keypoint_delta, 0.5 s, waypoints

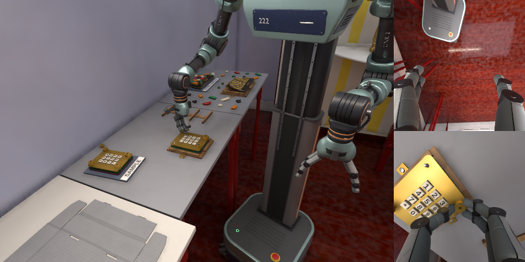R -94 568 937, 0 100 0, -51 0 86, 11, tips 0 -16 145, 12 14 146, -12 12 146. L 352 506 510, 0 100 0, 86 0 -52, 126, tips 0 75 145, 12 -74 147, -12 -74 147. Base. Camera 621, -3 53 85, 100 6 0

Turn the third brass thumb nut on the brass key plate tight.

R500500501476500508522500491t500513495i500490496m500494498 L500500500 B500500500
